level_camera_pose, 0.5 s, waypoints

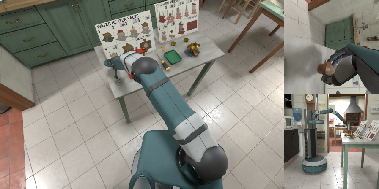R -211 782 659, 20 86 48, -93 0 38, 35, tips 15 20 124, 24 71 126, 6 69 125. Base. Head 12 62. Camera 1641, 0 88 47, 100 0 0
R447696415520586548407500538035t500500500i500500500m500500500 B500500500 E500500

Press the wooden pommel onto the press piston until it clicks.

R454648414521586547409500541020t503527493i498485496m500490497
